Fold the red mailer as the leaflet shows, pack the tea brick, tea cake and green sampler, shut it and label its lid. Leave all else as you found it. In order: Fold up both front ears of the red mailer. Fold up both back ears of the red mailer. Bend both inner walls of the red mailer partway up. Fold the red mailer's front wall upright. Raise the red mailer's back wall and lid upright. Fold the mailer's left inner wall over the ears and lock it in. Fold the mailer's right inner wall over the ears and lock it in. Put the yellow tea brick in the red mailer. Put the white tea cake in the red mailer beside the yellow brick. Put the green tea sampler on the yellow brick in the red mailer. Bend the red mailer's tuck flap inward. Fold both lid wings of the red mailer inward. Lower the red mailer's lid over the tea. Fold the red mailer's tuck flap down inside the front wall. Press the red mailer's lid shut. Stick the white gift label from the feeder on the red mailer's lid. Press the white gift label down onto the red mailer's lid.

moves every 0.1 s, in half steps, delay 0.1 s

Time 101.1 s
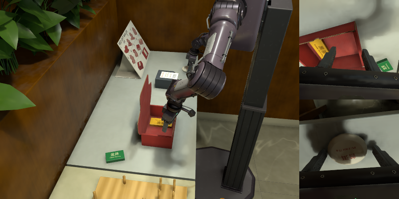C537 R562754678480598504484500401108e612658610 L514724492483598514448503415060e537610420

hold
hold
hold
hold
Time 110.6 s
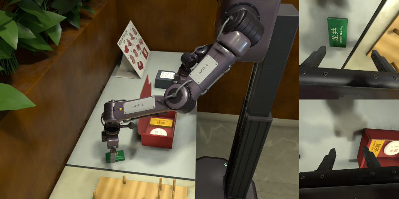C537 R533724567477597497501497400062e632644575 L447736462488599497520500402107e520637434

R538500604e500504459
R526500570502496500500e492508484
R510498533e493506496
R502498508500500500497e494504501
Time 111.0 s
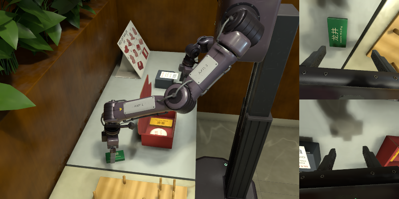C537 R540724587478597496505497400062e633644569 L447736462488599498520500402107e520637434

hold
R502500500
hold
hold
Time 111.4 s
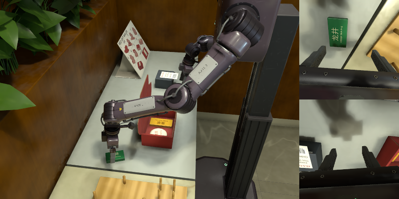C537 R540724587478597496504497400059e632644570 L447736462488599498520500402107e520637434

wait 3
R501498498 L502496500
hold
hold
L504498499
hold
L502500501
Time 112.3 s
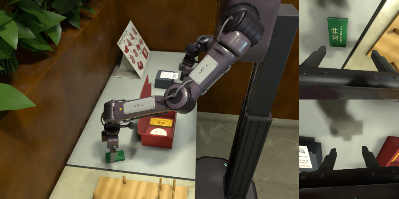C537 R540724587478597496504497400059e633644570 L447735461488599498520500402107e520637433

L504522509500498500500
L505546519
L506564523
L505570519
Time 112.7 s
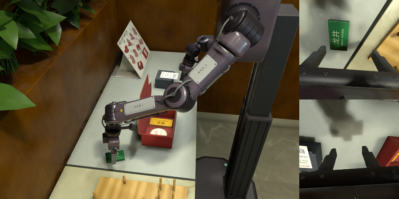C537 R540724587478597496504497400059e633644570 L448743464488599498521500402107e519638441

L502556510
L501536504
L504518501
hold
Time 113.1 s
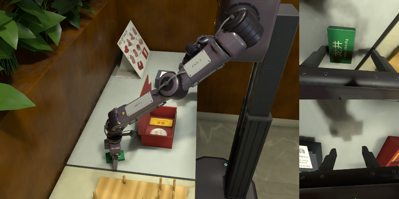C537 R540724587478597496504497400059e633644570 L448754467488599498520500402107e514636457

hold
L503496497500498500460
L504498499500498500460
L502496501500500500460
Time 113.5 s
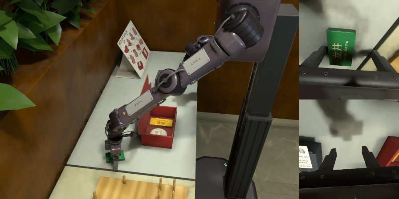C537 R540724587478597496504497400059e633644570 L448755466488599497521500402107e514636458

L504496499
hold
L504498499500500500460
L504498499500500500463
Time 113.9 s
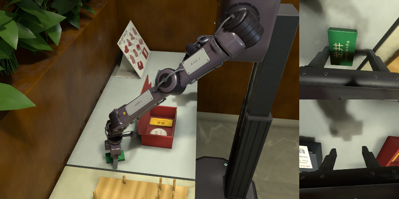C537 R540724587478597496504497400059e633644570 L448755466488599497521500402073e514636458

hold
L504496499
hold
hold
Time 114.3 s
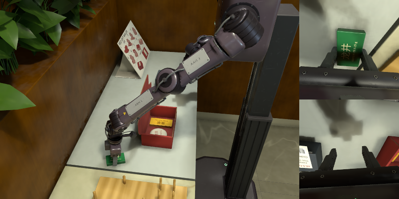C537 R540724587478597496504497400059e633644570 L448755466488599497521500402053e514636458

hold
hold
L499478494e510510456
L498460490e519516421
L507444480502502500500e524512407
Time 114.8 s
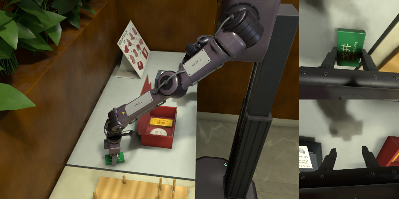C537 R540724587478597496504497400059e633645570 L447751465488599497521499402053e516638449

L512432472502506501500
L529430466502510501500
L549434463504516501500
L564438466504518501500
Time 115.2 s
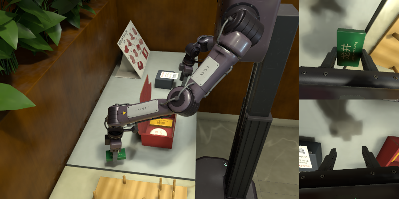C537 R540724587478597496504497400059e633644570 L453736458487599500513502401053e526638426

L585448477501522504500
L605460490500526506500
L624472502500526506500e570468417
L631478513500526506500
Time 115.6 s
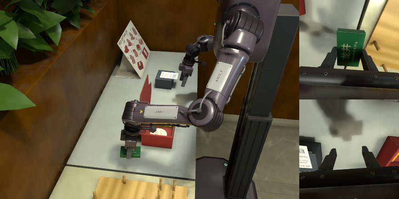C537 R540723587478597496504497400059e632644570 L475727455483598502495501400053e541633406

L617486524500522506500
L597492544500516506500
L571496587499508504500
L552498627
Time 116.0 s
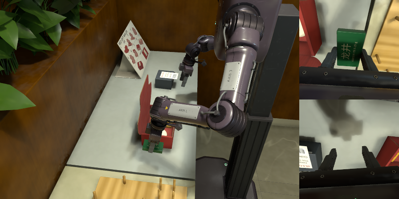C537 R540723587478597496504497400059e632645570 L497725466479598504483500401053e550632400

L539498649
L532498651500500502500e483572595
L530500643e481560598
L528502635e484550601
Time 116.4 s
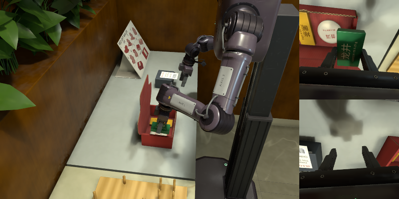C537 R540724587478597496504497400059e632645570 L504725498478598504483500401053e547647420

L525506632e483540603
L518506623e480528602
L513506600
L507504568
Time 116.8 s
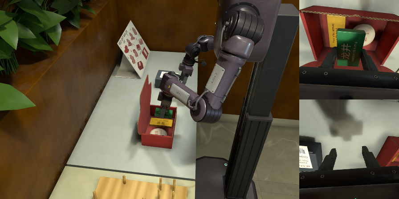C537 R540724587478597496504497400059e632644570 L508727525478598503483500401053e543654442

L504502532
hold
hold
hold
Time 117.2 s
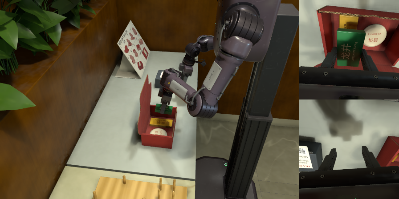C537 R540724587478597496504497400059e632644570 L509727529478597504483500401053e542654445

hold
L500504502
L496530507499500494500
L489562513499500488500
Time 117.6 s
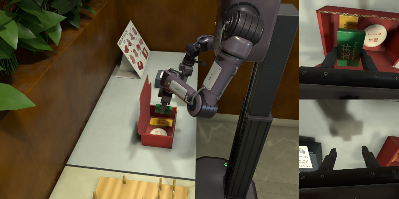C537 R540724587478597496504497400059e632644570 L508730530480598503483500401053e542654447

L486586512499500486500
L491592504499500488500
L496566499
L500532498
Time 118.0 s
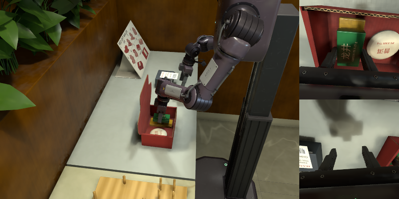C537 R540724587478597496504497400059e632644570 L506748532488599502483500401053e539654457

L501510498
L501502498
hold
hold
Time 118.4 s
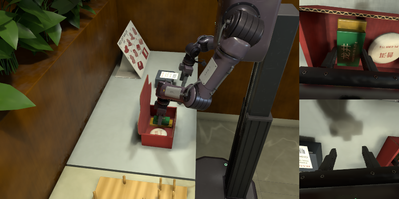C537 R540724587478597496504497400059e632644570 L506750532488599502483500401053e539654457

L502498500500500500511
L501498498
hold
hold
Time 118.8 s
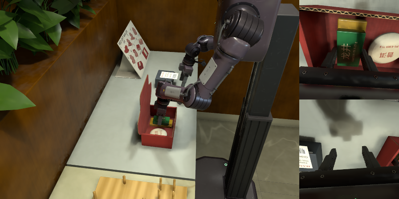C537 R540724587478597496504497400059e632644570 L506750532488599502483500401064e539654457

L501496498
L502480500e495498495
L504460499
L505442497499500504500
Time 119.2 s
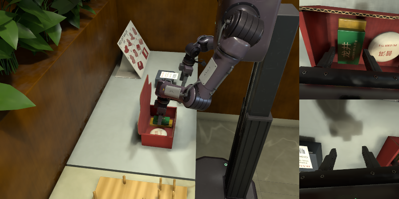C537 R540724587478597496504497400059e632644570 L506745532488599502483500401064e539654456

L509432494500500510500
L516430490504500516500
L520430483504502517497
L514436480510516516500
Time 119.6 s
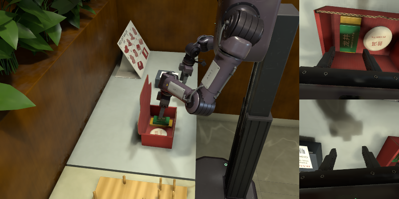C537 R540724587478597496504497400059e632644570 L509730530478597505482501402064e541654446

L501442481514532513500e469470427
L492446477517538512500
L489448474517540510500
L488450470517540510494
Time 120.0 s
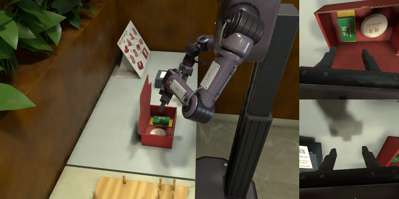C537 R540724587478597496504497400059e632644570 L508717525472593523456509411061e534645428

L490450468517540512492
L487450458517538512500
L484450446517534510500
L481448431515532509500
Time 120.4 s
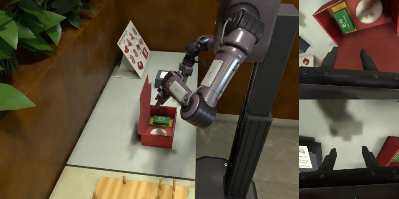C537 R540724587478597496504497400059e632644570 L504706516474587543432514428053e533632410

L475448418515532509495
L474450412515532509500
L470452413515532509500
L469456427515532509500
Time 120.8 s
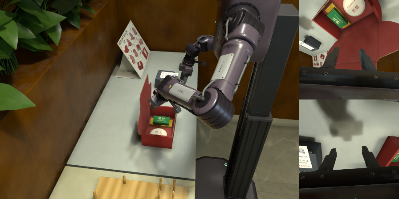C537 R540724587478597496504497400059e632644570 L498695497480580557415516449048e540613392

L468460444515532511495
L466464469515534511500
L465468490517538510500
L465470500517540510500
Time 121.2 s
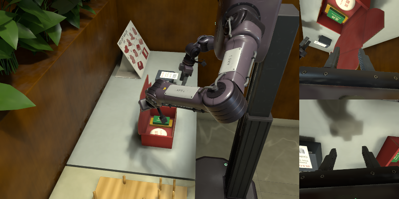C537 R540723587478597496504497400059e632644570 L490687489492571570404513476043e542606389

L468472502517538512495
L468476504517538512500e460508522
L471480507517538510500
L475482508513532509500
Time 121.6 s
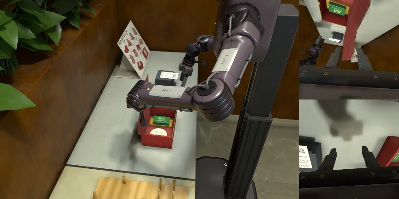C537 R540723587478597496504497400059e632644570 L483682489508561579400505506038e534608394

L484488508510522506500
L493494506505512503500
L501498504500504502497
L504498501500500500497
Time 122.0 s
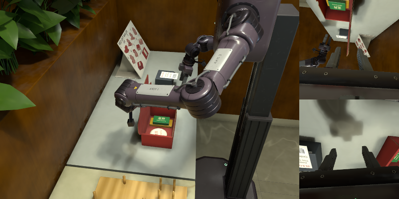C537 R540724587478597496504497400059e632644570 L480681490515557580402502517038e529609397

L502498500500500500497
L500500500500500500497
hold
hold
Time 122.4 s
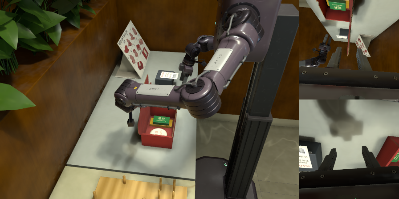C537 R540724587478597496504497400059e632644570 L480681490516557581402502518035e529609397

hold
L504498501
hold
hold
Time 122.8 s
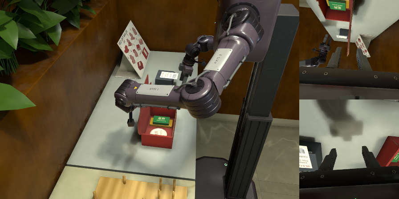C537 R540724587478597496504497400059e632644570 L480681490516557581402502517035e529609397

L505514521499498502495
L508528541499498502481
L513532550
L510530547500500502474
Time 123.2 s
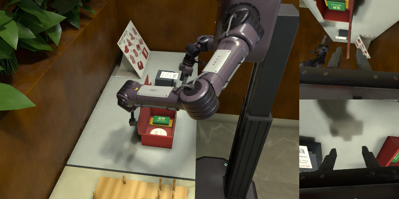C537 R540724587478597496504497400059e632644570 L481686498514558580401501517020e527613400

L509524535
L507514521500500500494
L504506509
L505506503500500502500
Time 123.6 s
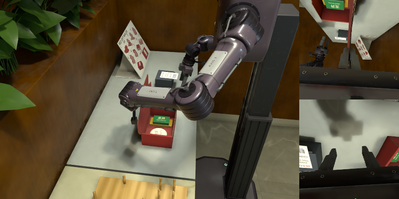C537 R540723587478597496504497400059e632644570 L482689503514557581401501517002e526616403

L509506502501500512500
L515510500504500526500
L522514499508500548500
L530518497513500567500
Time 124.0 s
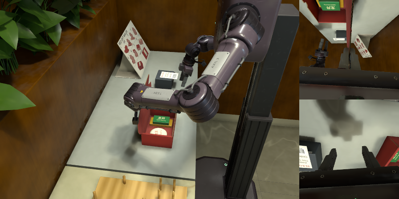C537 R540724587478597496504497400059e632644570 L484689502503556583404479517002e532615398

L534524498514500581500
L533528498516498591500
L531532499517500593500e540532496
L527534500516500591500e525552516
